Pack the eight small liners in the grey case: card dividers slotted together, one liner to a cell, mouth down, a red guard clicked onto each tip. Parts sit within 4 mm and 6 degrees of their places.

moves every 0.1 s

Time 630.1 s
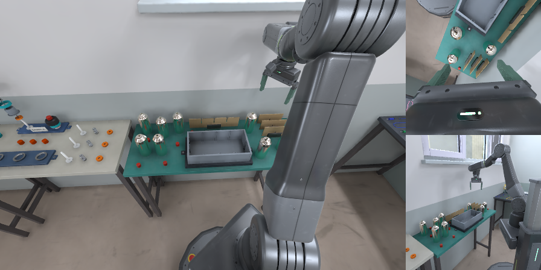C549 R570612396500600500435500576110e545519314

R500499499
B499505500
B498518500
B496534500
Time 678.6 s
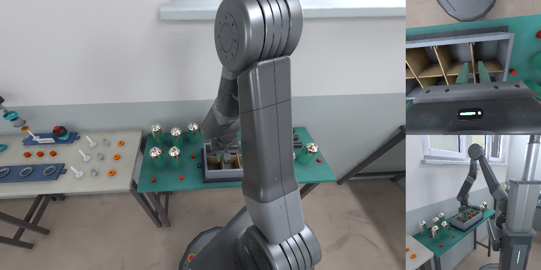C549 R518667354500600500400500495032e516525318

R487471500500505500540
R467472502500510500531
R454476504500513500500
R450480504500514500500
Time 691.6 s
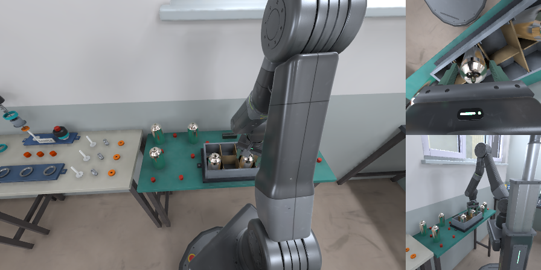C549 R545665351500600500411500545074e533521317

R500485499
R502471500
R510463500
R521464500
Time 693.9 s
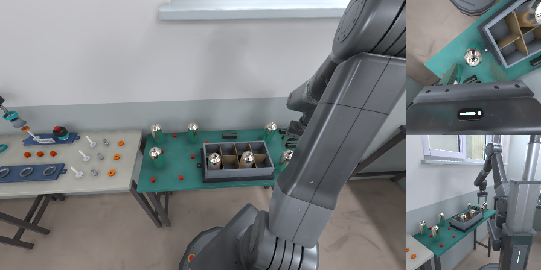C549 R591649355500600500411500545074e556518308

hold
R500519498
R500538498
R500540499
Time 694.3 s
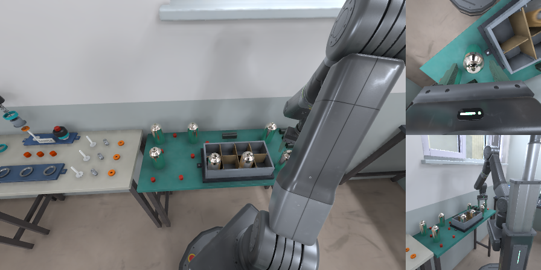C549 R591660354500600499411500545074e558522314

R500532499
R499518499
hold
hold
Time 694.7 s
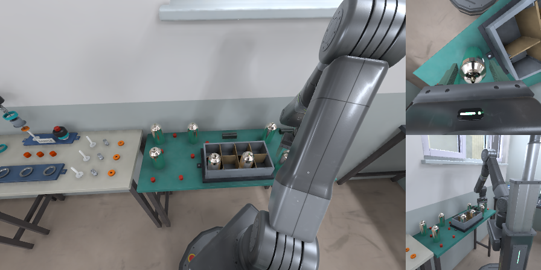C549 R591666354500600499411500545074e561526321

R500499499501500500477
hold
hold
hold
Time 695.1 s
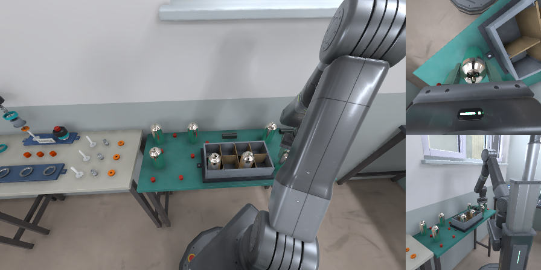C549 R591666354500600500411500545055e561526321

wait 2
R500497499500500500494
R500485499
R500471499
R498459498500501500500
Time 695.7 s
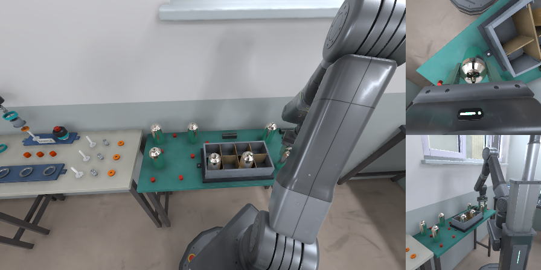C549 R591660354500600500411500545055e559523316

R494455498500503500500
R479464497500506500500
R463477496500510500500
R454489496500512500500
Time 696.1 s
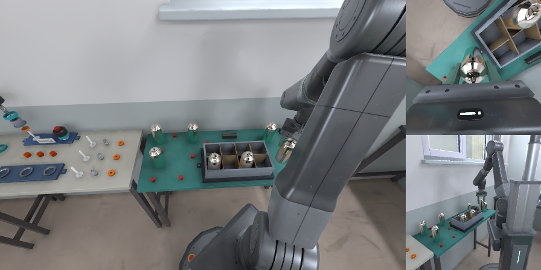C549 R582645354500600500416500554055e550515303

R453496495500512501500
R460499496500510501500
R470500497500507500500
R483501498500504500500
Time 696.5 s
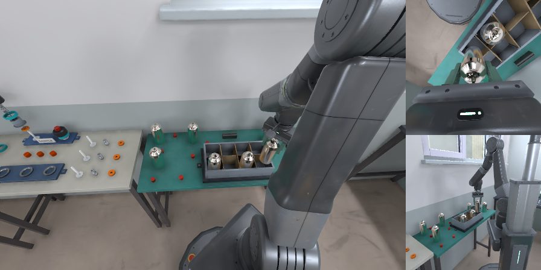C549 R564644352501600500425500566055e543513299

hold
hold
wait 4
R501499499
hold
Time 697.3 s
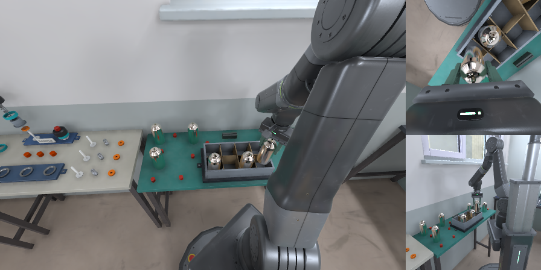C549 R563644352500600500425500567055e542513299

hold
hold
R500515499
R500531499
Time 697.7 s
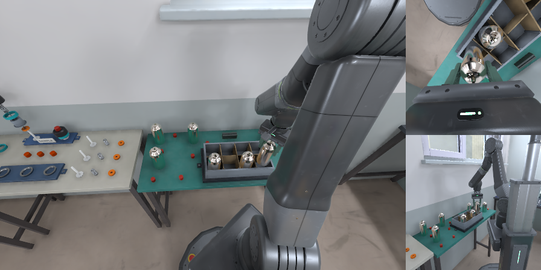C549 R563647352500600500425500567055e543513301

R500540500
R500540500
R501529499
R501516498500500501520
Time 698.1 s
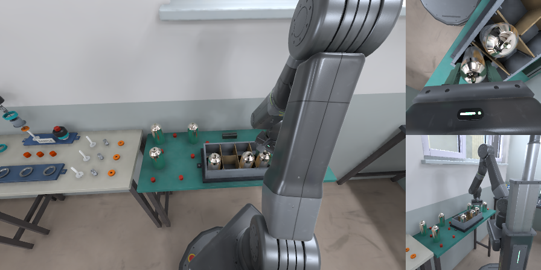C549 R563663352500600500425500567055e544521316

R500506498
hold
hold
R500496499
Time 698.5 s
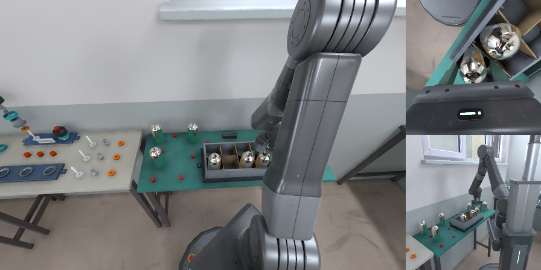C549 R563665352499600500425500567075e544522318

R500484499
R502471500
R511464501
R522464503
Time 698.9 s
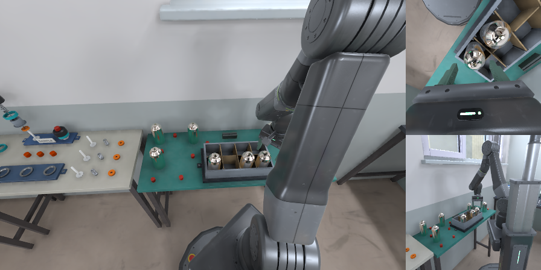C549 R566652353499600500425500567075e544517309

R536476506
R546489509
R550498511
R550500511
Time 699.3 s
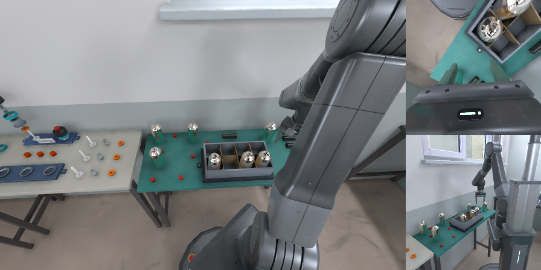C549 R586647357499600500425499567075e552517307

R550502510
R550502510
R550502510
R549501509
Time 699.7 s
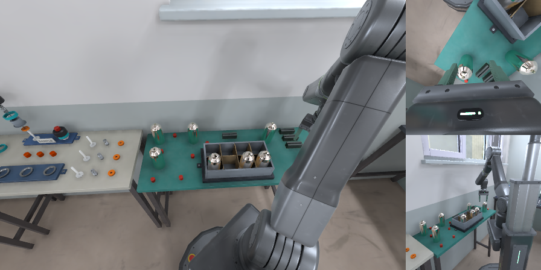C549 R609648362499600500425499567075e564522313

R541501508
R531501506
R516500503
R505499500
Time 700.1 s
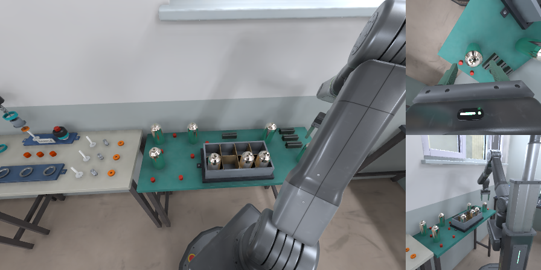C549 R620649364499600499425500567075e572527317

R500499499501500499500
hold
hold
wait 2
R498499499
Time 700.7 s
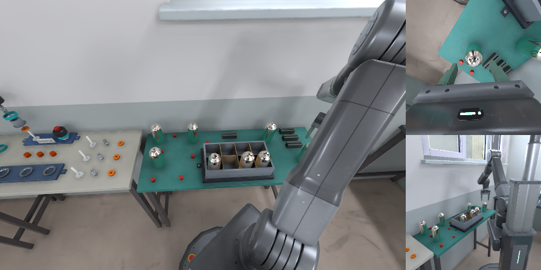C549 R620649364500600500425500567075e572527316

hold
hold
hold
R500519500
R500538500
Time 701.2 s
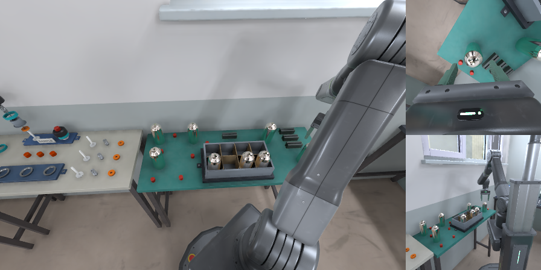C549 R620650364500600500425500567075e573528318

R500540500
R499531499
R499517499
R499505499
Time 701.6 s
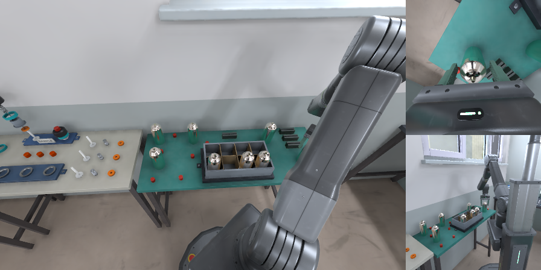C549 R620666364500600500425500567075e577535325

hold
R500499499500500500476
hold
hold
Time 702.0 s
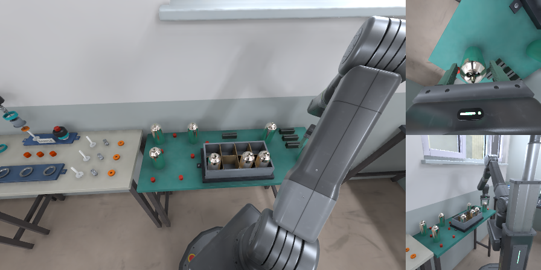C549 R620666365500600500425500567069e577535325

hold
hold
hold
R499497499500500500494
R495487499
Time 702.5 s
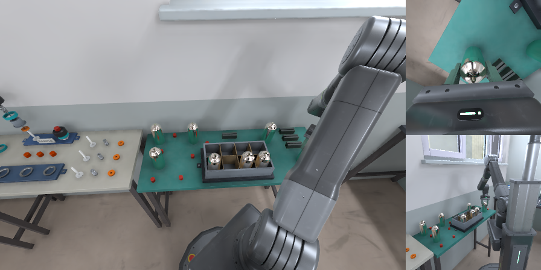C549 R620666364500600500425500567055e577535325

R489477500
R476473501
R463475502
R457477503
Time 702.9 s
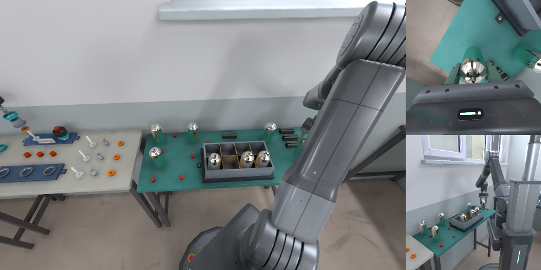C549 R609656365500600500425500567055e568527320

R457478503
R458478503
R457479503
R455485503
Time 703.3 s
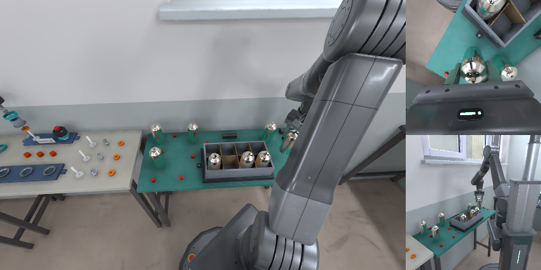C549 R591646367500600500425500567055e556520313

R454491504
R453495503
R454497503
R461499502
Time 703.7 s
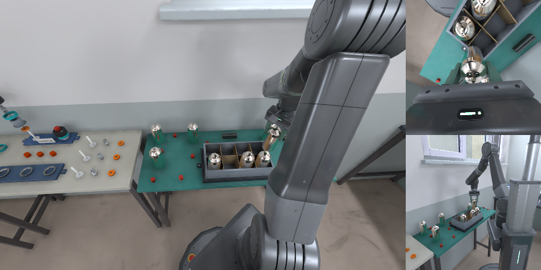C549 R570644369500600500425500567055e546518310

R471499502
R485499500
R496499499
hold
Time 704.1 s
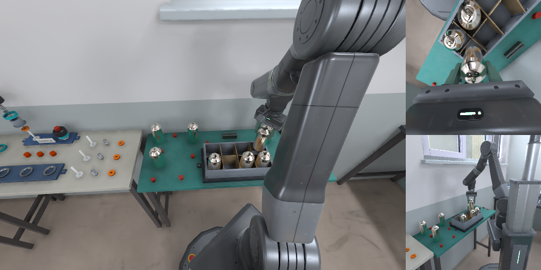C549 R562644370500600500425500567055e542517310

hold
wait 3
R501500499
hold
hold
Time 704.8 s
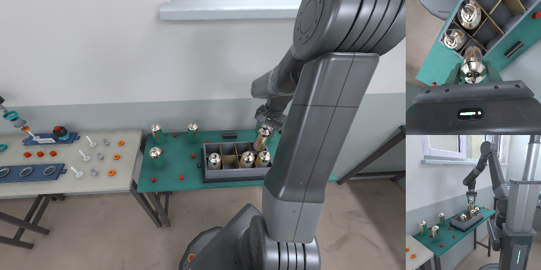C549 R562644370500600500425500567055e542517310

hold
R500514498
R500530498
R500539499
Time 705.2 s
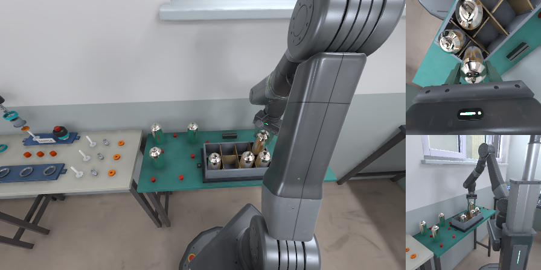C549 R562653370500600500425500567055e543520315

R500539500
R500529499
R500516498500500500519
R501506498
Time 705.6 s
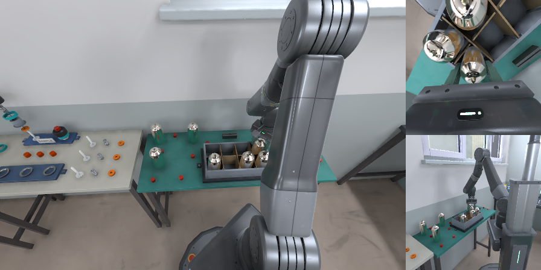C549 R562664370500600500425500567055e543526325

hold
R500500499
hold
hold
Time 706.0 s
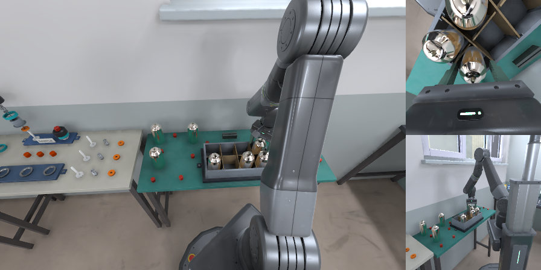C549 R562664370500600500425500567074e543527326

R500497499
R500484499
R502471501
R507464507
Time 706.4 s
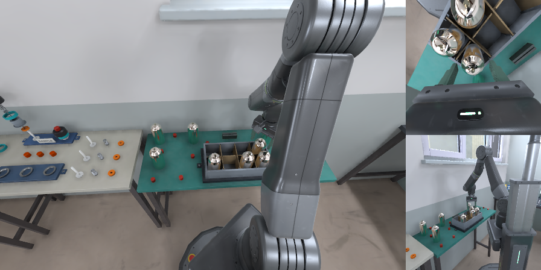C549 R563656371500600500425500566074e543523321

R513465516
R520476528
R526489536
R530498539
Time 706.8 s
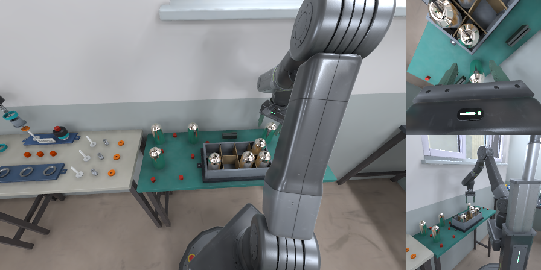C549 R572647384500600499425500567074e547524321

R530502538
R525503532
R518502524
R509501512
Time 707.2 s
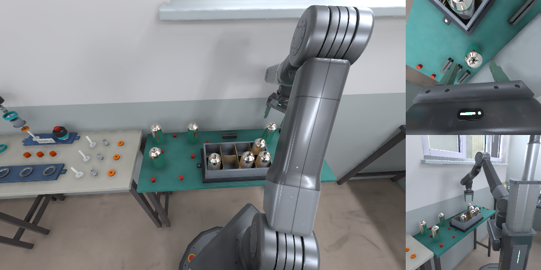C549 R582649397499600499425500567074e552532331

R503500503
hold
R500499498
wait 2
R499499498
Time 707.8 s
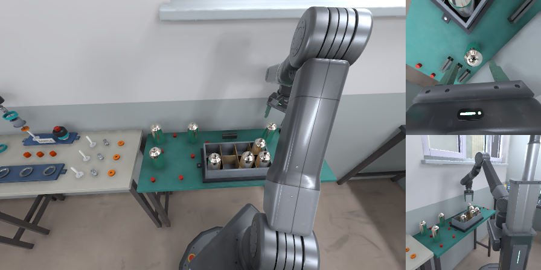C549 R583649398500600500425500567074e553532331

hold
hold
hold
R500518499
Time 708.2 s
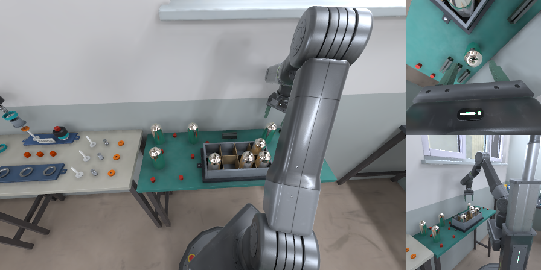C549 R582649398500600500425500567074e553532331

R500537498
R500540498
R500531499
R500517498
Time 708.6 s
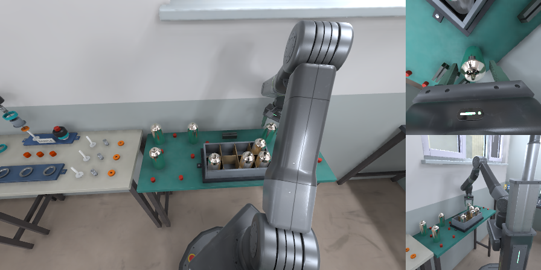C549 R582666397500600499425500567074e554540339

R500505498
hold
R500499499501500500476
hold
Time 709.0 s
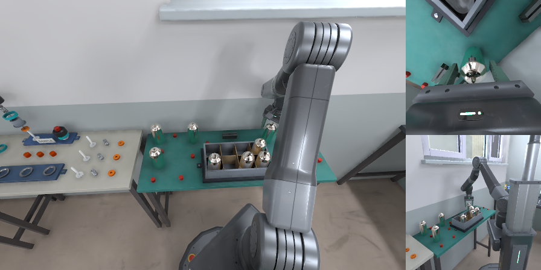C549 R582666397500600500425500567074e555540339

hold
hold
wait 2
R499497499500500500494
R495487499
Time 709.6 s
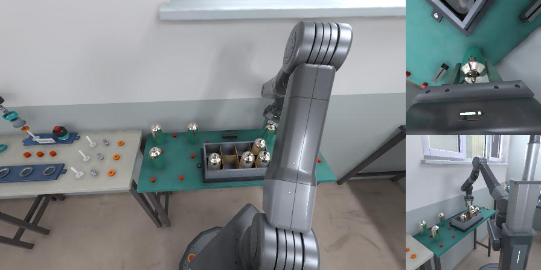C549 R582666397500600500425500567055e554540339

R488477500
R476473501
R465474502
R460474501
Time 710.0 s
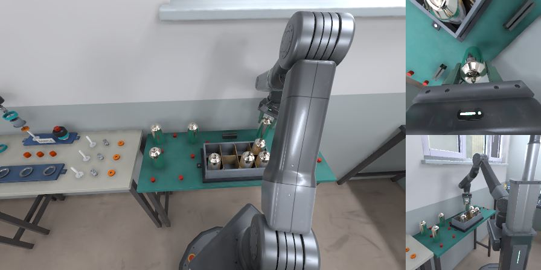C549 R572655398500600500425500567055e548534334

R459474497
R460476490
R463479482
R468486472
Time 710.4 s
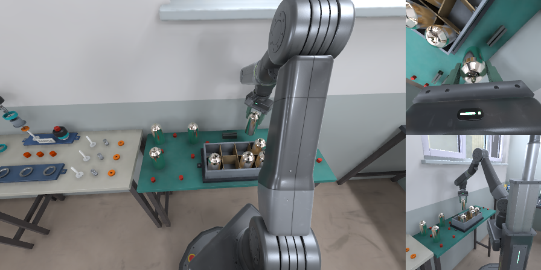C549 R557646396500600500425500567055e539526325

R474493463
R481497456
R487499455
R492499461
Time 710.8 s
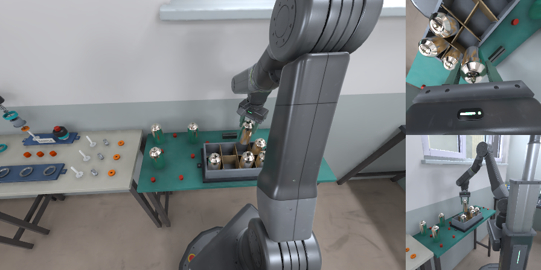C549 R546644379500600501425499567055e535519313

R495499470
R498499483
hold
R500500499
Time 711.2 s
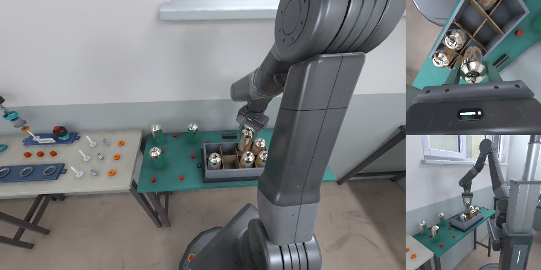C549 R544644369500600500425500567055e535516307

hold
hold
hold
R501499500
hold
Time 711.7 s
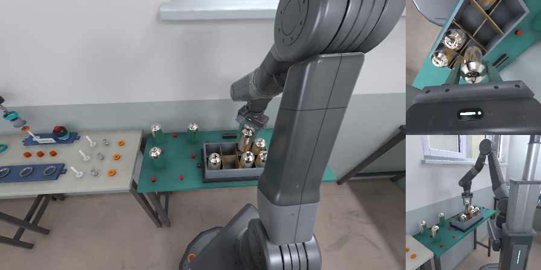C549 R544644369500600500425500567055e535516308

hold
hold
R500515499
R500531499
R500540500
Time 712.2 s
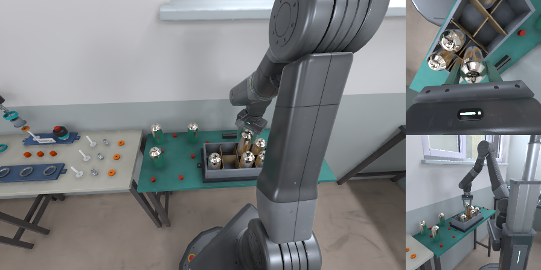C549 R544651369500600500425500567055e534519313

R501539499
R501529498500500500500
R501516498500500500519
R500506499
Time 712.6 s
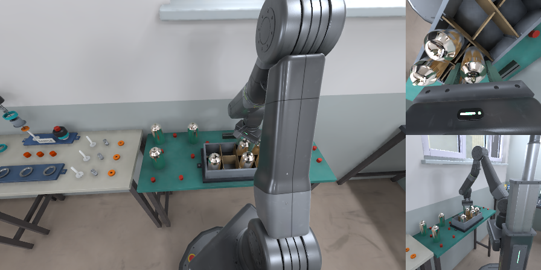C549 R544664369500600500425500567055e533525323

hold
hold
R500496499
R500484499
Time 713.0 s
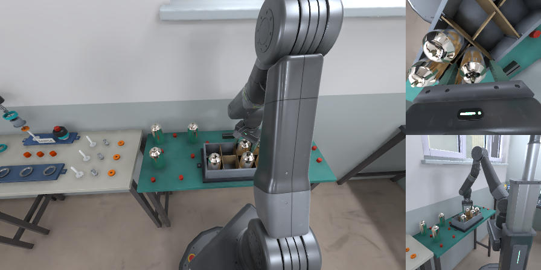C549 R544664369500600500425500567074e533525323

R499471500
R492464503
R482464507
R470475513
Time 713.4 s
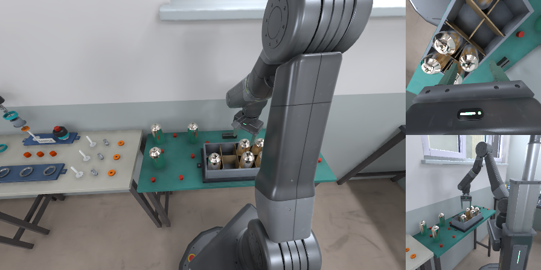C549 R540650371500600500425500567074e532519313

R460487518
R456496521
R455500521
R456502520
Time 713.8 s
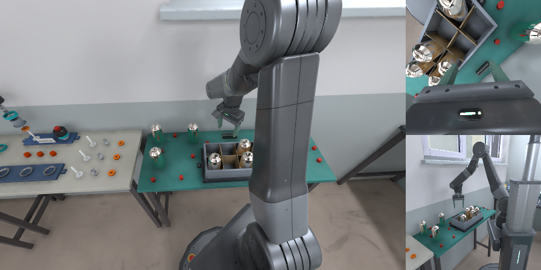C549 R521647380500600500425500567074e524522316

R456502520
R455501520
R455501521
R456502520
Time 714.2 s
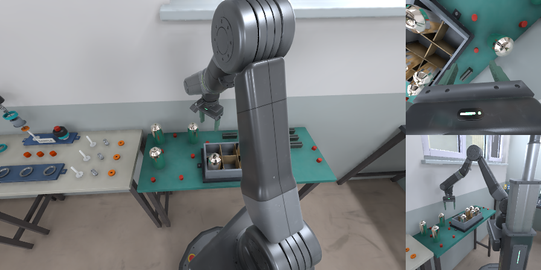C549 R504648388500600500425500567074e514527321

R457502520
R464501517
R473500512
R486500506
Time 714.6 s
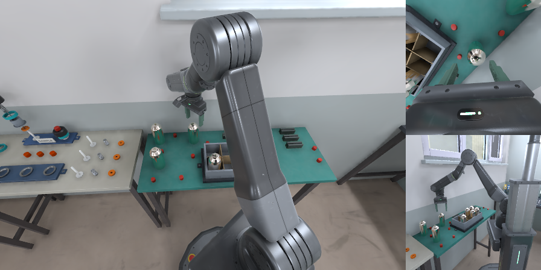C549 R485648397500600500425500567074e505534326

R496500502
hold
R501499499
R501501499
